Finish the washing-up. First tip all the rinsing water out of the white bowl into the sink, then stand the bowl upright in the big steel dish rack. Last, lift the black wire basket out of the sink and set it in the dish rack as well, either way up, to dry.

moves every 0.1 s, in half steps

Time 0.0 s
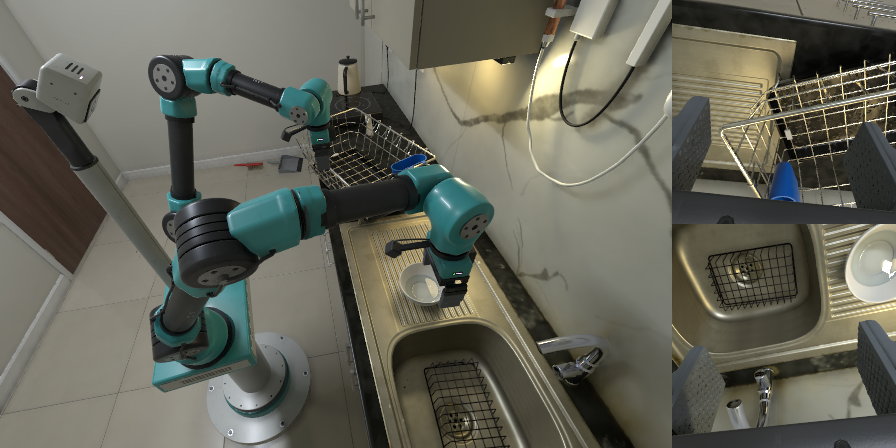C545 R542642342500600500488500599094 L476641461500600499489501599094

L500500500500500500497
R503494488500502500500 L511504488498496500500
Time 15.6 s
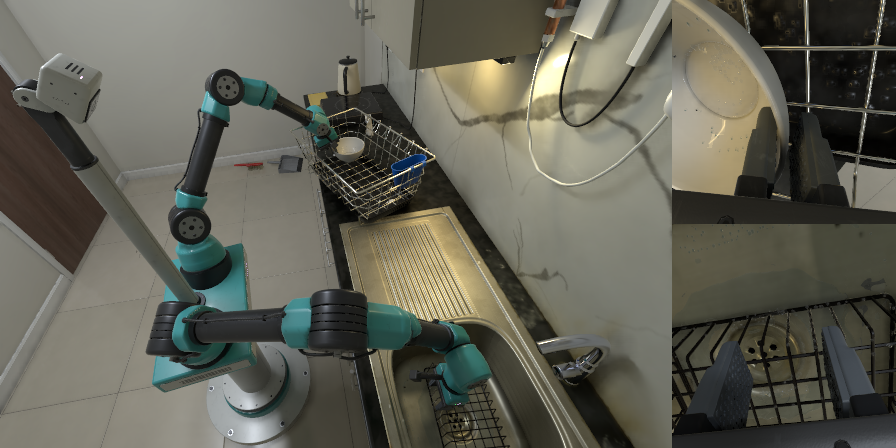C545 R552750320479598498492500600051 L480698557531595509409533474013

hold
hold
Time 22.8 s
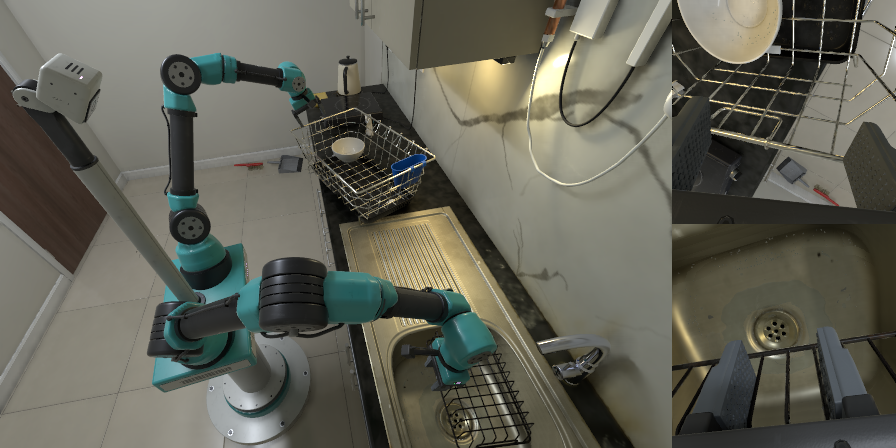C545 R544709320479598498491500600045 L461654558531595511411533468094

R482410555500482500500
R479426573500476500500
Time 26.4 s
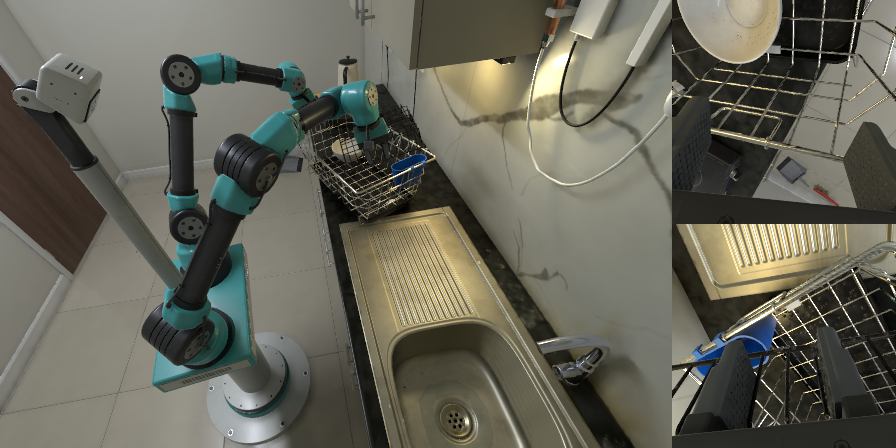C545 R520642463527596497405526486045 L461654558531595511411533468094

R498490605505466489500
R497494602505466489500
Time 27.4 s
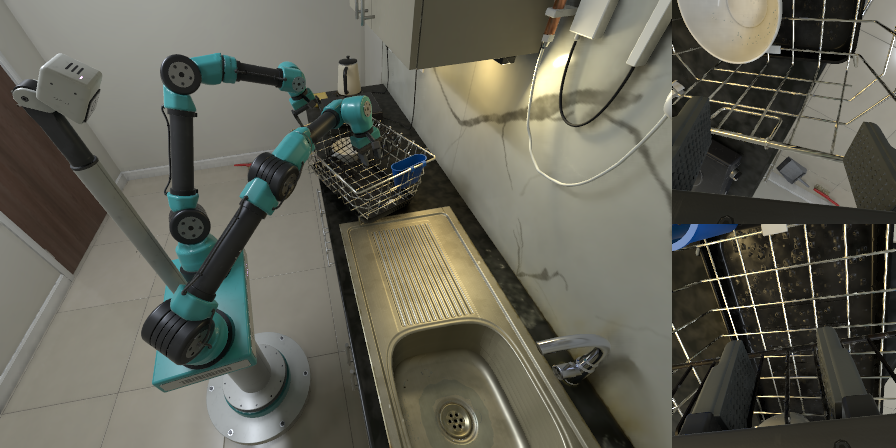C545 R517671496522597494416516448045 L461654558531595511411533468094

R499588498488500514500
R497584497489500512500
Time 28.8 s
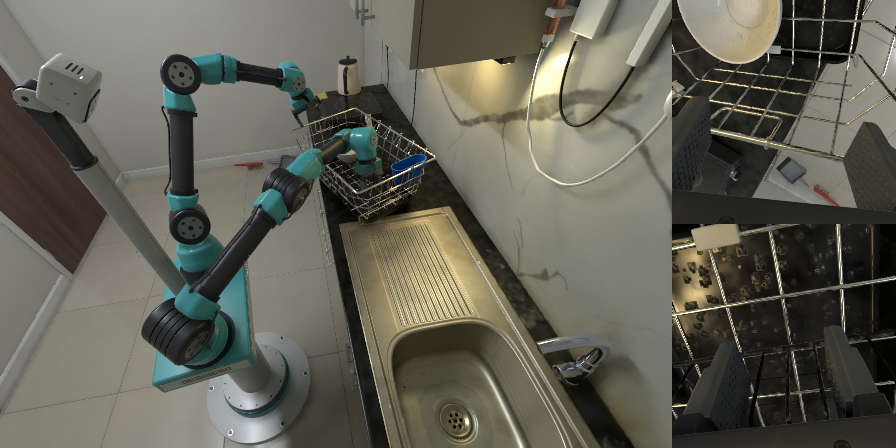C545 R517700495511598483415500447053 L461654558531595511411533468094

hold
R500498502
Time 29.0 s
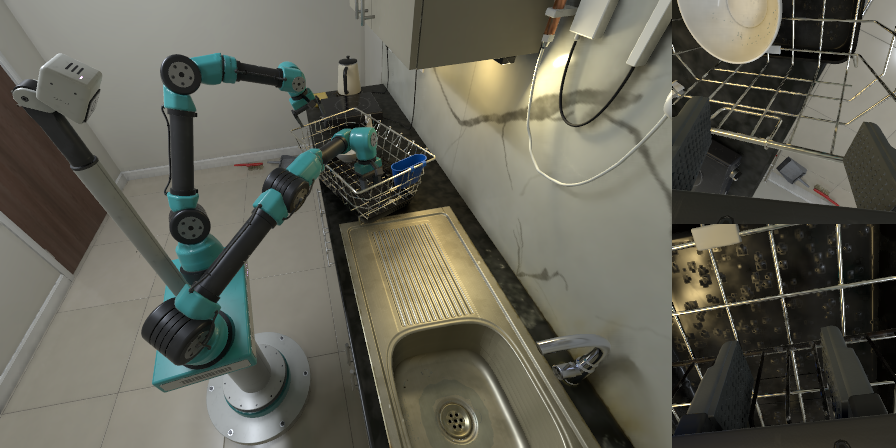C545 R517700495511598483415500447050 L461654558531595511411533468094

R499480504
R496460507502500499503
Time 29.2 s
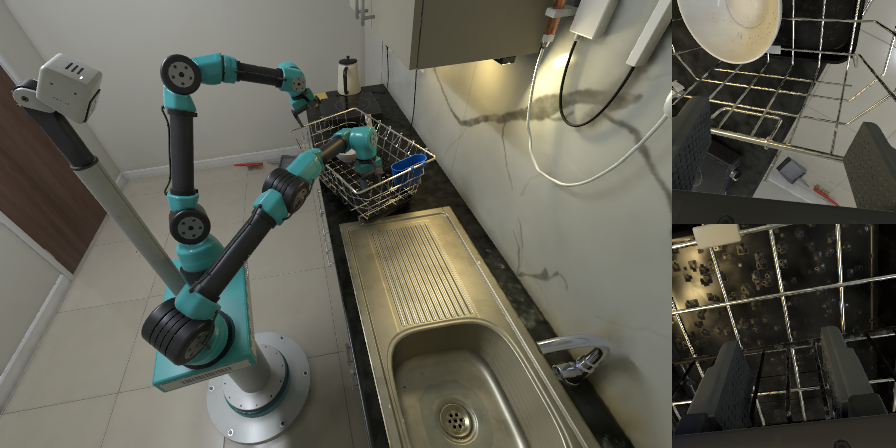C545 R517698495511598483415501447050 L461654558531595511411533468094

R492444508503500497500
R491436504505500495505
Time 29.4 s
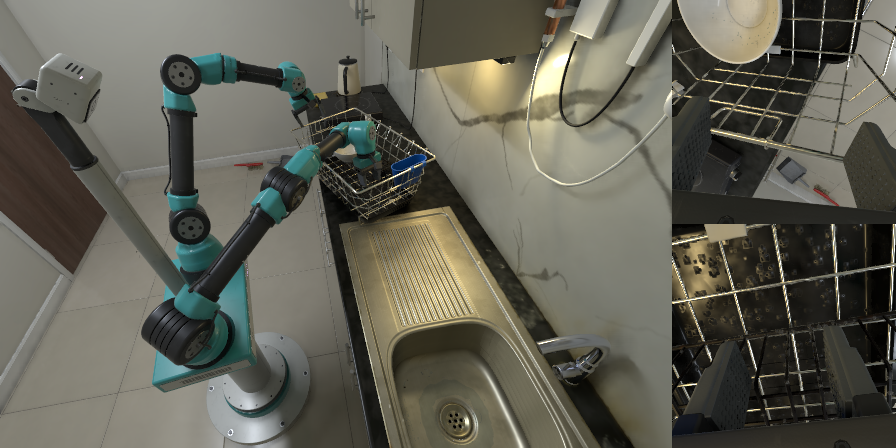C545 R516692496513598484415502447053 L461654558531595511411533468094

R482430491506500493500
R473424475508500494507
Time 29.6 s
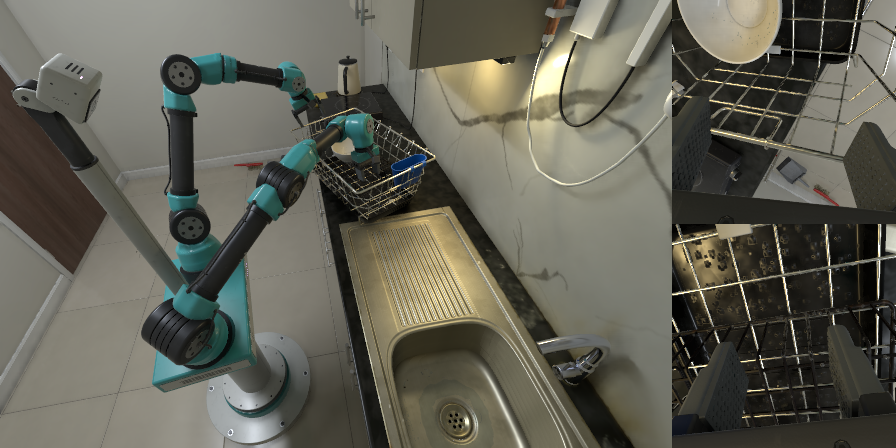C545 R514684496515598487415506447058 L461654558531595511411533468094

R467420467508500494500
R467422461508500492506
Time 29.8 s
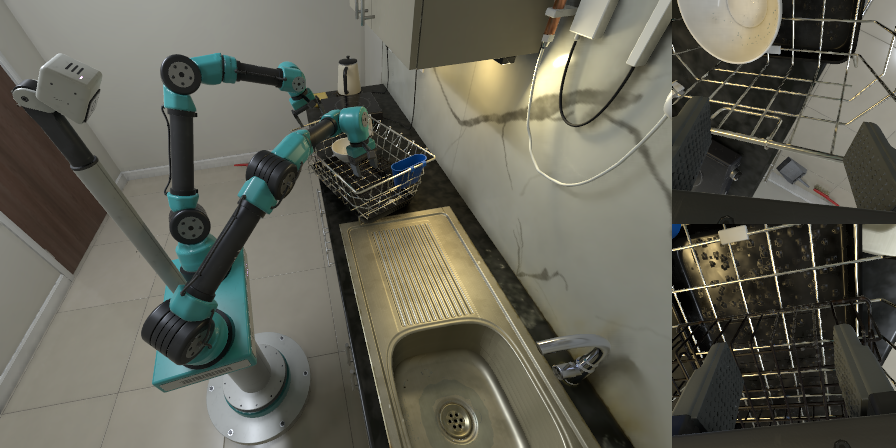C545 R511676492517598490416509447065 L461654558531595511411533468094

R461422457510500492500
R460424455510500494509
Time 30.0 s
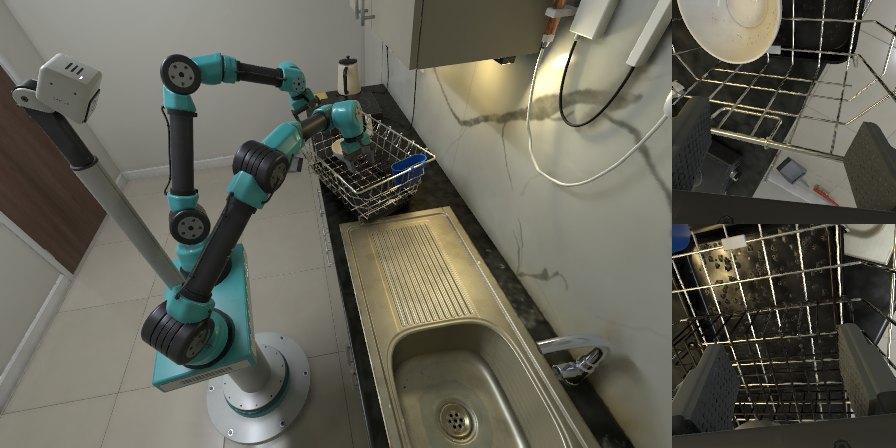C545 R507667487520598494416514448071 L461654558531595511411533468094

R457428450508500494500
R454440447505500495510
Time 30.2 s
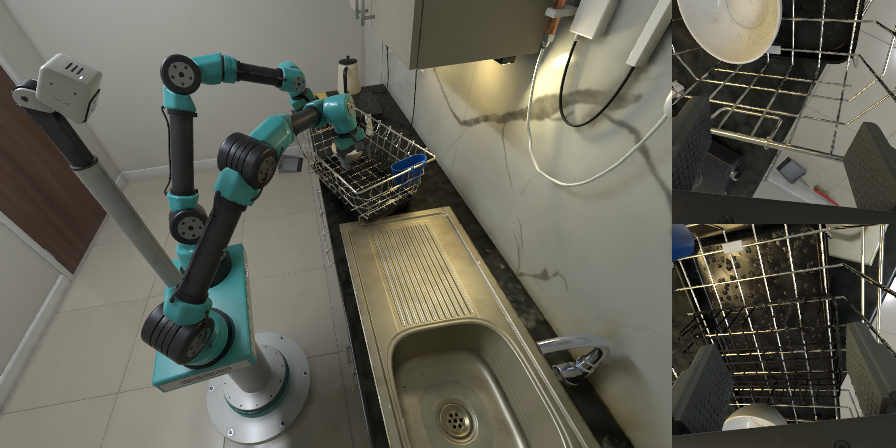C545 R502659482523597497416518448080 L461654558531595511411533468094

R451448442 L500500500
R452460445500500500505
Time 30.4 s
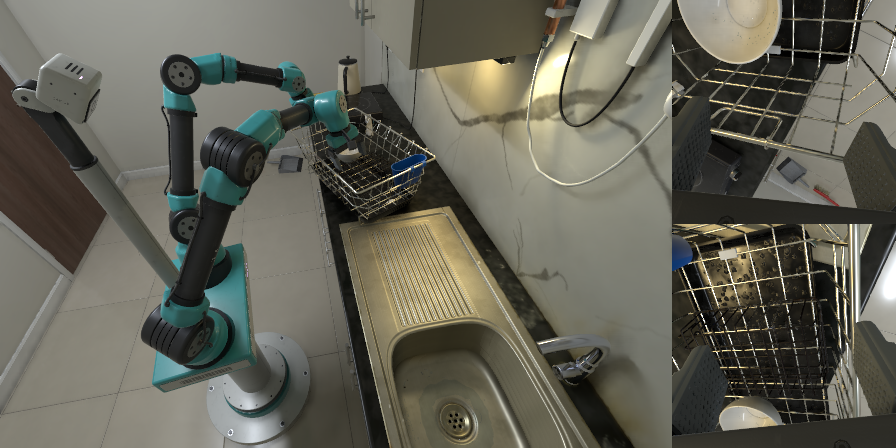C545 R497653475524597498417520448089 L461654558531595511411533468094

R460474455
R471484468500500500500
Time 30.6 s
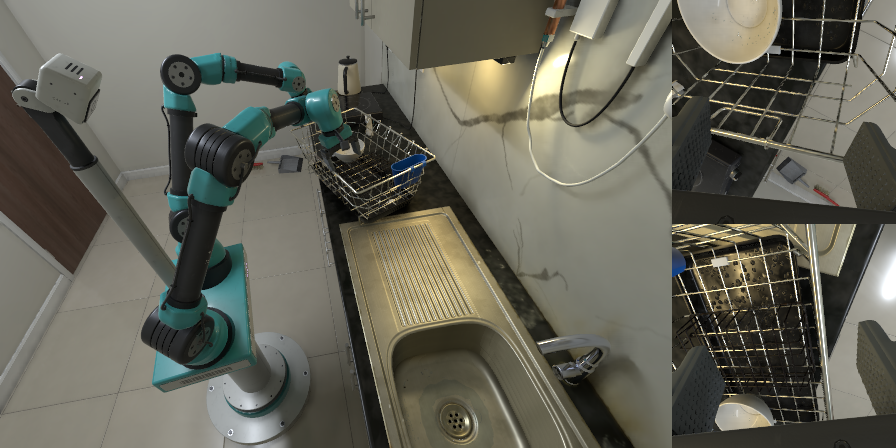C545 R492650470524597498417520448094 L461654558531595511411533468094

R486494484
R495498495
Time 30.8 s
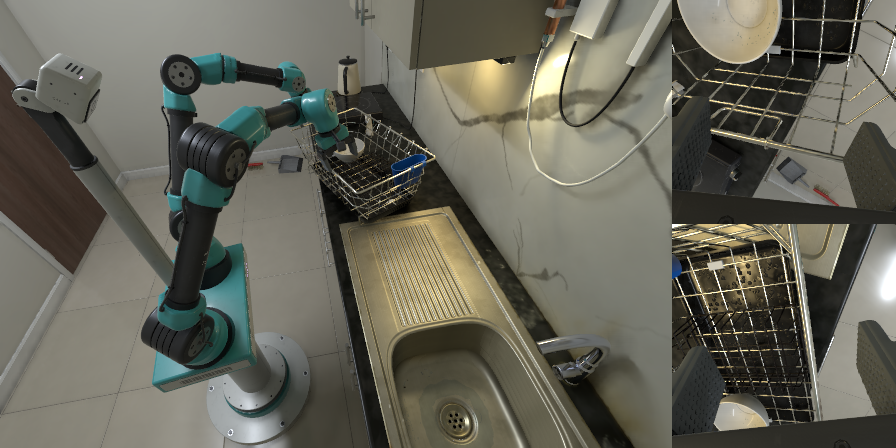C545 R491649468525597498417520448094 L460654558531595511411533468094

hold
hold
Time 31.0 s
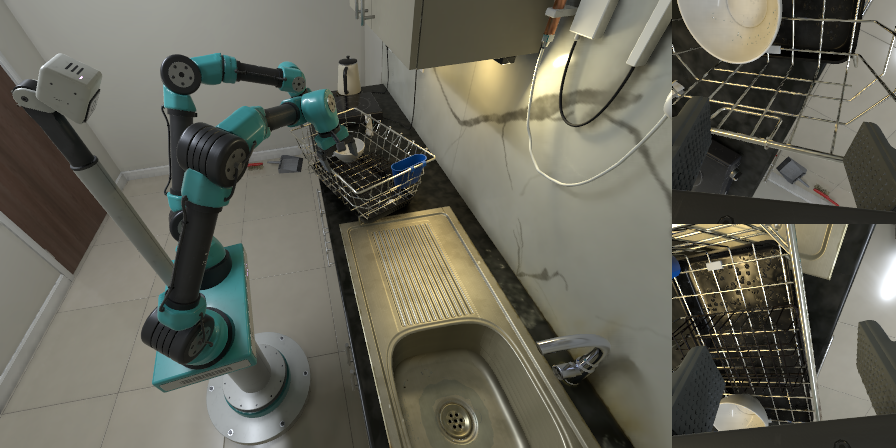C545 R490649468524597498417520448094 L461654558531595511411533468094

hold
hold
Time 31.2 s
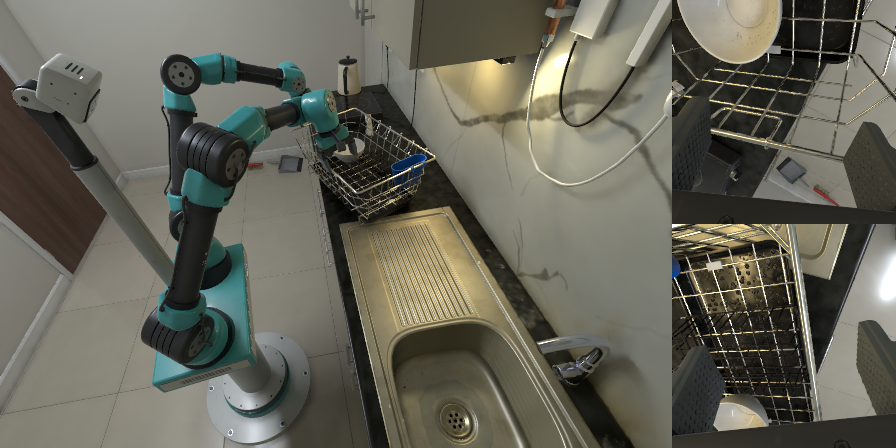C545 R491649468524597498417520448094 L461654558531595511411533468094

hold
hold
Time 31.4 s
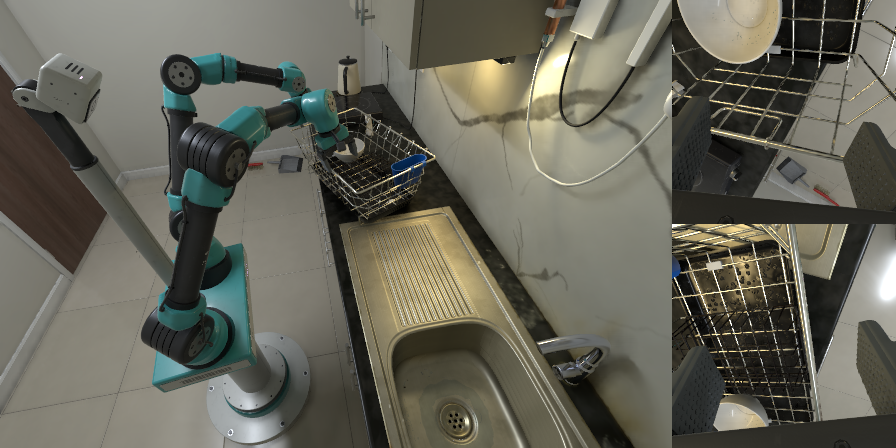C545 R491649468524597498417520448094 L461654558531595511411533468094

hold
hold
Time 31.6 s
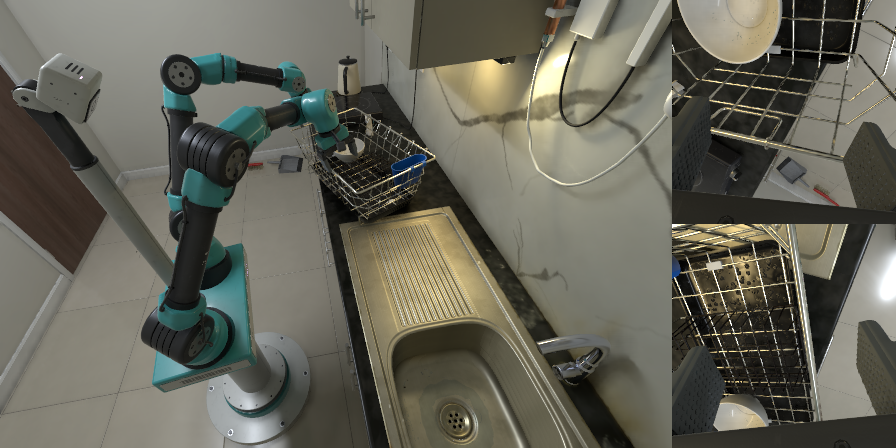C545 R491649468524597498417520448094 L461654558531595511411533468094

hold
hold
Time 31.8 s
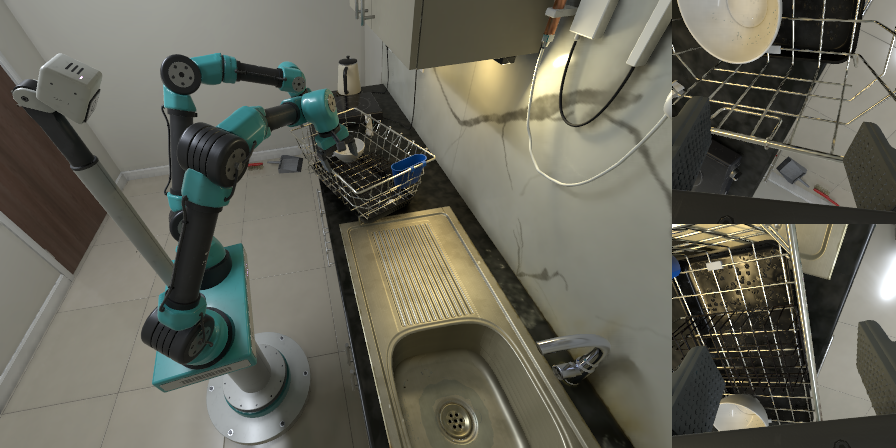C545 R491649468524597498417520448094 L461654558531595511411533468094

hold
hold
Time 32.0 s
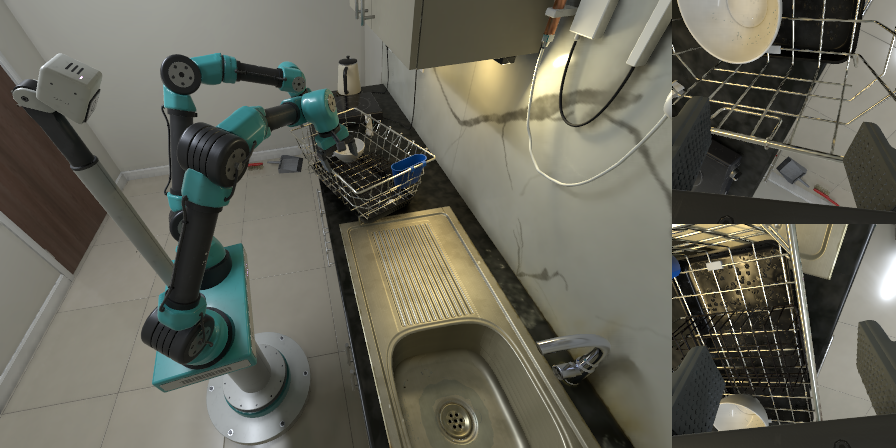C545 R491649468524597498417520448094 L461654558531595511411533468094

hold
hold
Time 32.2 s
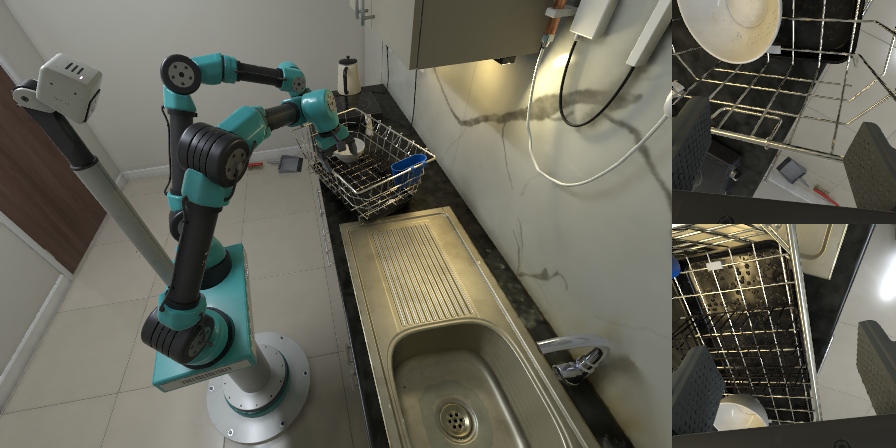C545 R491649468524597498417520448094 L461654558531595511411533468094

done
